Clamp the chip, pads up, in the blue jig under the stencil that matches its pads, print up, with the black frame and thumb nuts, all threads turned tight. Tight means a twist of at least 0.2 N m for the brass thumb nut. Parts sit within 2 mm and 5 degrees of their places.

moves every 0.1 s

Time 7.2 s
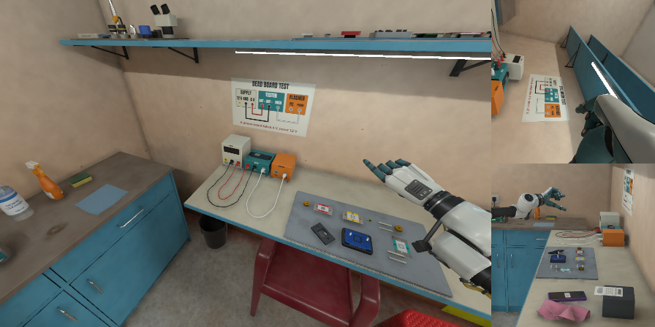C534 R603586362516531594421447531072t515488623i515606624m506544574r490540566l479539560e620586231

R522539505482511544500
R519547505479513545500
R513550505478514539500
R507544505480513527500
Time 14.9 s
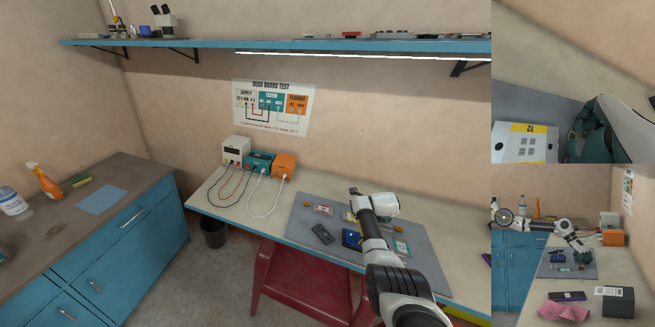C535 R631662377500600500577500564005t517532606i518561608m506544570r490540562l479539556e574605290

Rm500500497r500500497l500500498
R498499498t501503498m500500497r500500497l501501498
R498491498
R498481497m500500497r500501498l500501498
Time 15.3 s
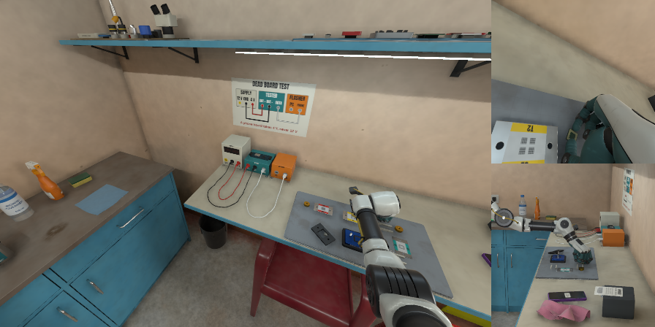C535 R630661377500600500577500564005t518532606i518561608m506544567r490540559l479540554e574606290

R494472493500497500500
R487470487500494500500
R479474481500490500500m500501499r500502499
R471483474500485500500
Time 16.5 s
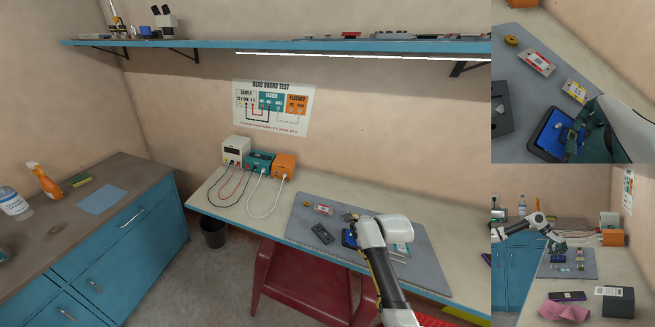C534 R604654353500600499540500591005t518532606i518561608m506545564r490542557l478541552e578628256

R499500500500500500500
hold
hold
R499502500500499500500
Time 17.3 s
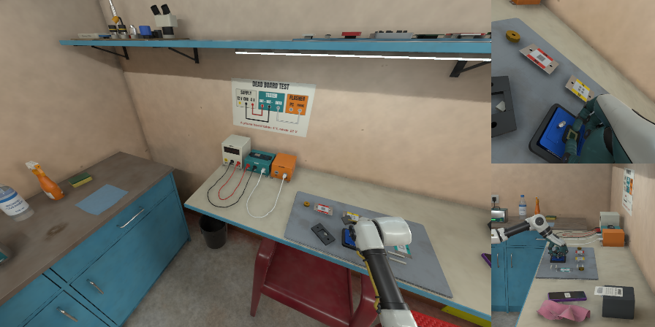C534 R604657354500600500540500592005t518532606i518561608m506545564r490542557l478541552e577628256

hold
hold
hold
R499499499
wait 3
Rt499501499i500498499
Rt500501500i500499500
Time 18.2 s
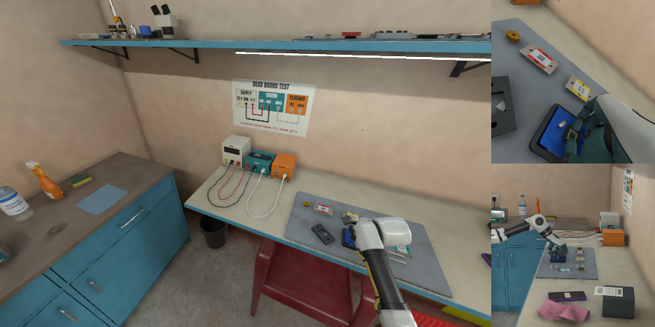C534 R604657354500600500540500592005t518532606i518561608m506544564r490542557l478541552e577628256

Rt500497501i500502500
Rt500495501i499505500
Rt500494500i499507500m500499503r500500502l500500502
Ri499507500m500499506r500500503l500499504
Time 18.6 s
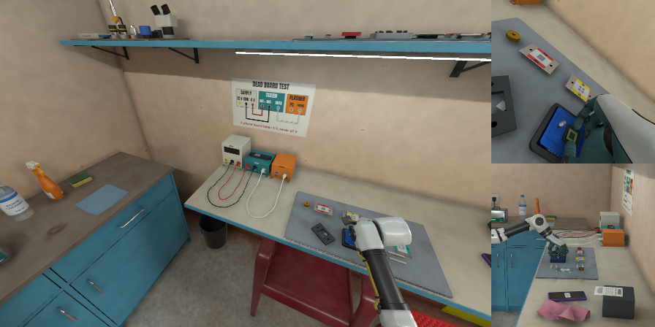C534 R604657354500600500540500592011t518528607i518565607m506544565r490542558l478541553e577628256

Rt499497500i499505501m500499507r500499504
Rt499499500m500500506r499500504l500500503
Rt499500500i500499500m500500504r500500502l500500502
Rt500501500r500500502
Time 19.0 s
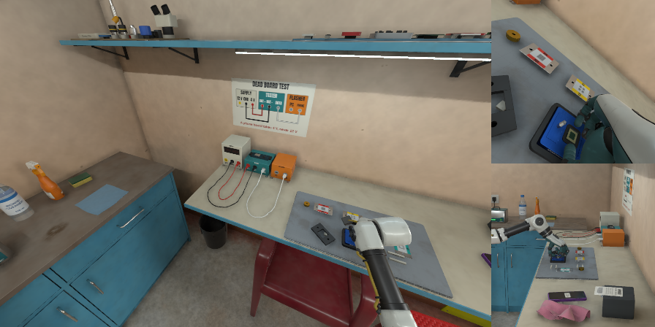C534 R604658354500600500540500592015t517526607i517569608m506543573r490542563l478540557e577628255

Rr500500502l500500501
R499497499m500500501l501500501
R499493499r500499501
R499486499r500499501
R499480500501499500500l500499501
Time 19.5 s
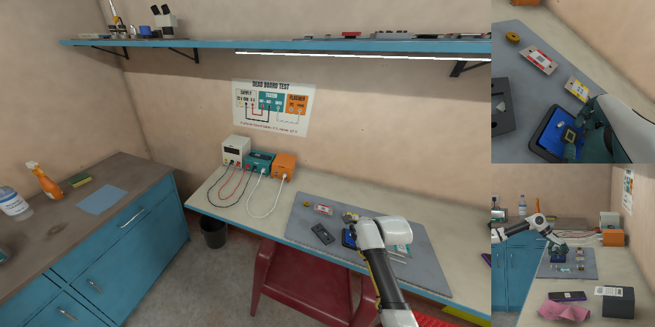C534 R604655354500600500540500592014t517527607i517568608m506543574r490541565l479540558e578628256

R499478500r500499501
R499482500
R499490499
hold
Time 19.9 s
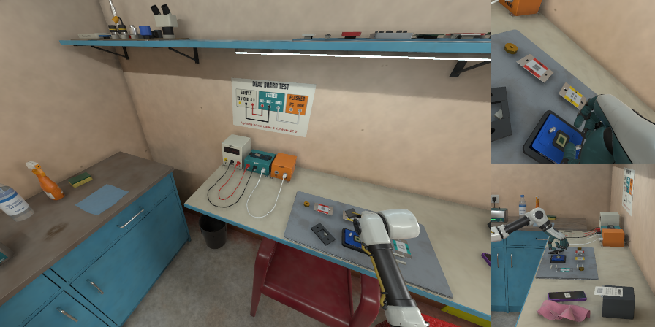C534 R604649354500600500539500592014t517527607i517568608m506543574r490540566l478539559e580626257

hold
hold
R509497498500507500500t498488502i498511501
R519495497501514499500t498488504i498513504
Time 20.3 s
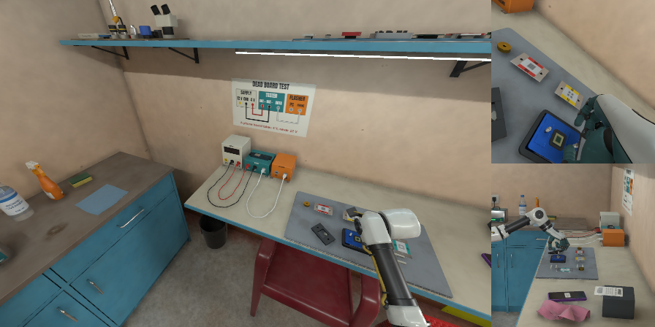C534 R607648353500600500545500589023t516521608i516574609m506543574r490540566l478539559e580626257

R526495496501523499500t498490503
R530497496502532500500t499494502
R529498496502537500500
R527498496502538500500
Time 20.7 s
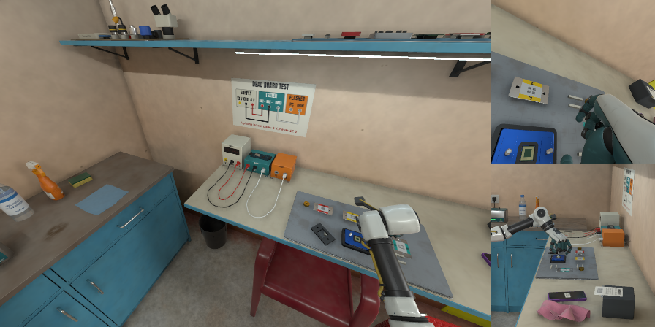C534 R619648352500600503580498559034t515512611i515581612m506543574r490540566l478539559e580625260

R526498496502539500500
R527498496502540501500
R527498496502539501500
R527499495502539501500
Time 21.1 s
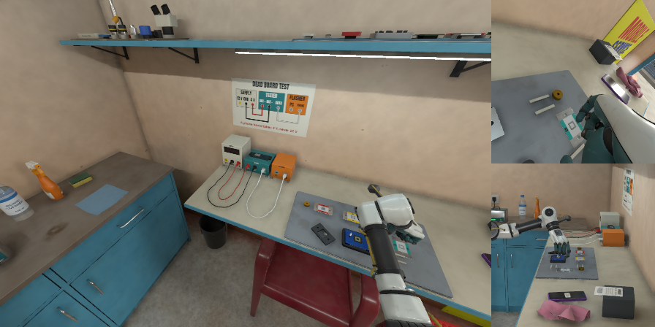C535 R630648350501600506599499513035t515512611i515581612m506543574r490540566l478539559e578620271

R527502495502537501500
R527504496502533501500
R520508496502525501500
R512510497501517500500
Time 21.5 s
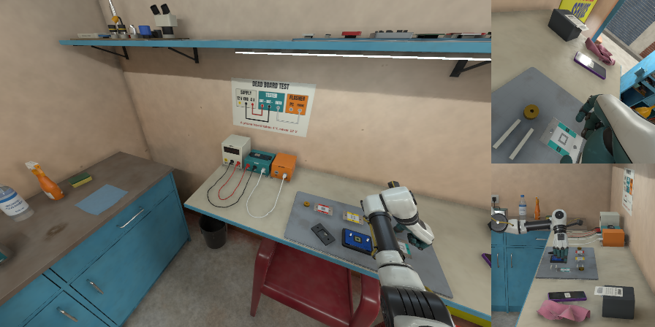C535 R642651349502600508593502463035t515512611i515581612m506543574r490540566l478539559e579611282

R504506497501508500500
R500500498
hold
hold
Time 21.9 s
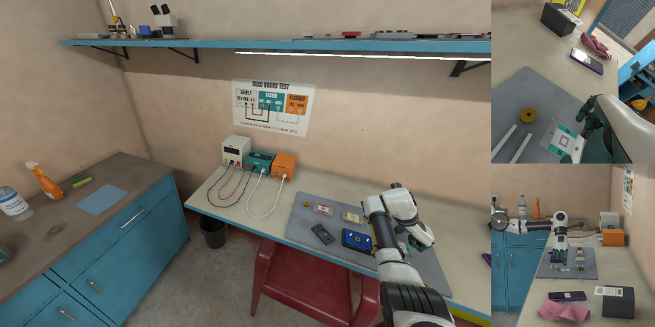C535 R643653349502600509591502459035t515512611i515581612m506543574r490540566l478539559e579610283

R500505499
R500511499
R499514499
R499514499500500500500
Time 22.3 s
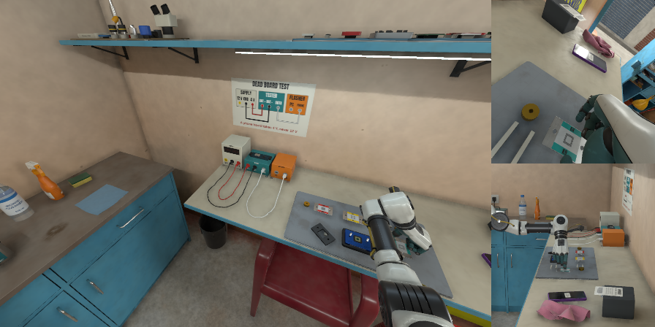C535 R643657349502600509591502459035t515512611i515581612m506543574r490540566l478539559e578610284

R499511499
R499507500
hold
R499501499500500500500i500501501
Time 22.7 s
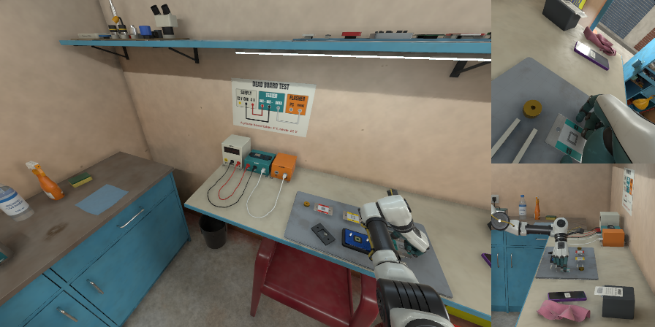C534 R643661349502600509591502459035t515512611i515581611m506543574r490540566l478539559e578609285

R499501499
hold
Rt501506496i501496497
R499504499i501496496
R498506499i501495497
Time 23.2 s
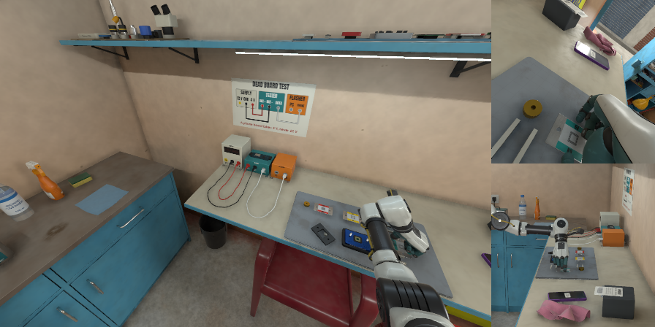C534 R644661349503600509591501459029t516516608i516578608m506543574r490540566l478539559e578609285

Rt501504498i501496499
R498502499t501505499i501495500
R498502499t500501500i500499500
Rt500503500i500497500m500500498r500500499l501500499
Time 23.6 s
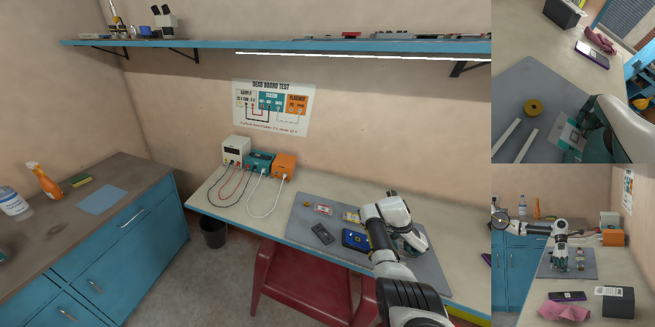C534 R644662349503600509591501459027t516518607i516577607m506543574r490540566l478539559e578609285

R498500499t500503499m500500497r500500497l501500497
R498491499m500500497
R497480499500498501500m500500497r500500497
R492469500499490500500i501496499m500500497r500500497l500501498
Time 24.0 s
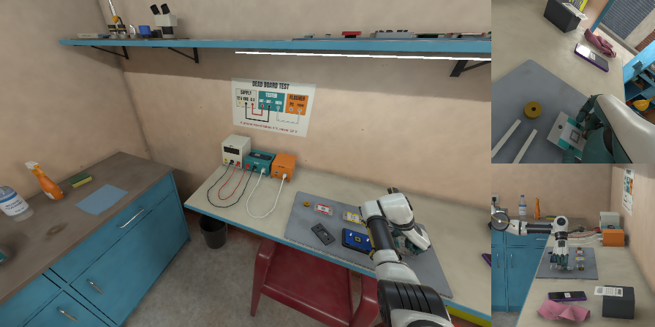C535 R643657349502600509592502461027t516519606i516578608m506543570r490540562l479539556e578610284

R484465500499479500500
R475473501499471500500m500500497r500501498l500501498
R470483502499466500500
R469493503498465500500
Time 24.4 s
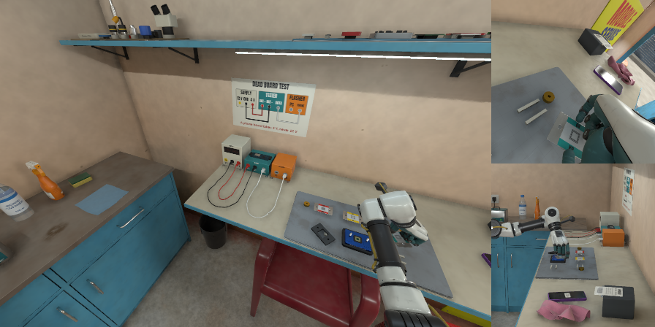C534 R632648350499600507600501504027t517519606i516578608m506543567r490541560l479540554e579618274

R470496503499464500500
R470498503500463501500
R470498503500463501500
R470499503500464501500
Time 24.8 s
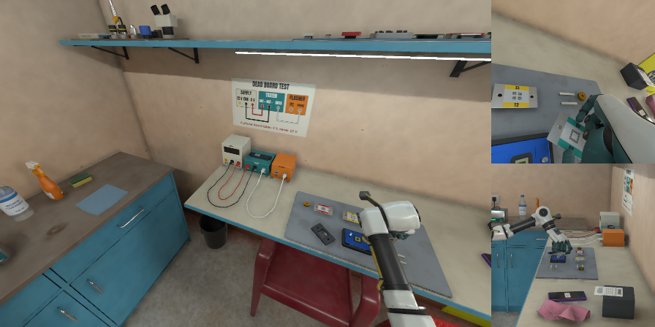C534 R619648352496600504583502556027t517519606i516578608m506543567r490541560l479540554e580623263

R469499504501465502500t499502500m500501499r500501499
R468499504501467502500
R468501504501469502500
R474505503501477502500
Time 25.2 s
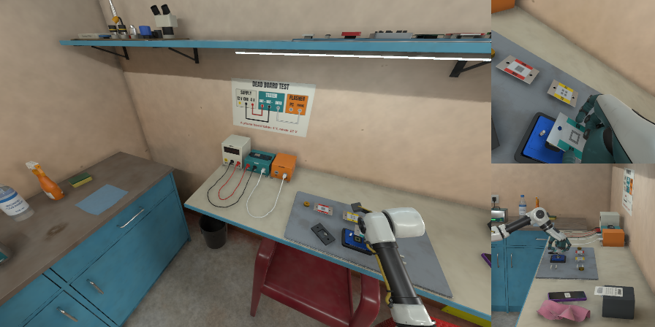C534 R606648354493600502549502587028t516518607i517577608m506544566r490542559l479540554e582625257

R483507502501486501500
R491505500501493501500
R496501500
hold
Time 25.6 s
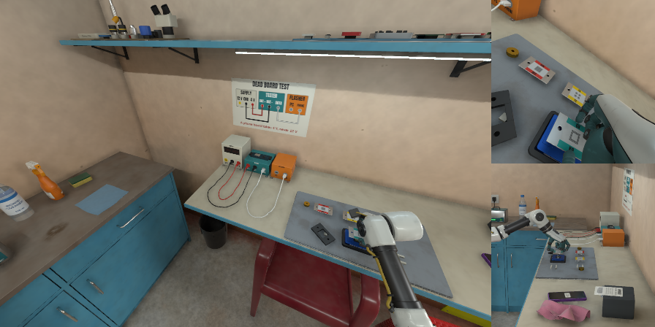C534 R603651354491600502540502592028t516518607i517577608m506544566r490542559l479540554e582626255

hold
R499501499501501501500
R499502499502501501500
R499502499
hold
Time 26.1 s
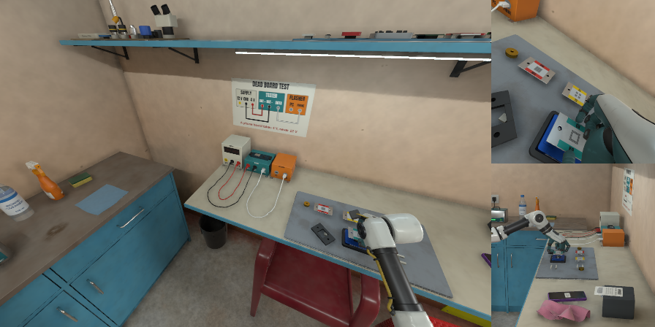C534 R603652354490599503541501591028t516518607i517577608m506544566r490542559l479540554e582626254

R499500499
hold
R499500500
hold
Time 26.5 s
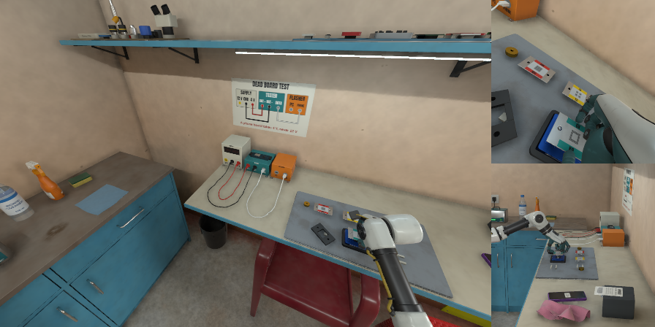C534 R603652354490599503541501591028t516518607i517577608m506544566r490542559l479540554e582626254

hold
R499499500
Rt501504499i500496499l500501499
R498499499
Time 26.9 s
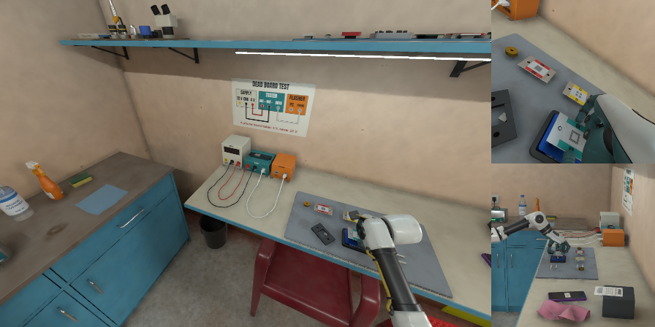C534 R603653354490599503541501591028t516518607i516577608m506544566r490542559l479540554e582626254

R499499499
hold
hold
hold
R499499499501499501500
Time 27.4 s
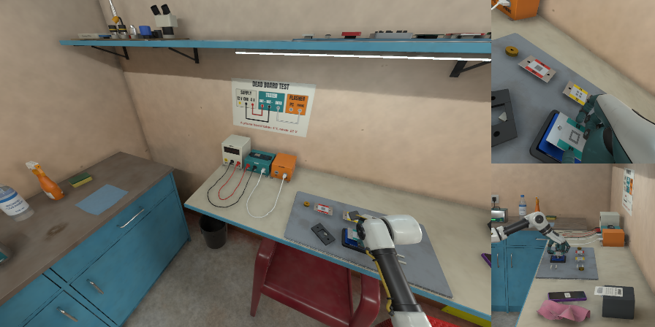C534 R603653354490599504541501591028t516518607i516577608m506544566r490542559l478541553e582626254

R499500499501498501500
R499504499
R500506499
R499507499
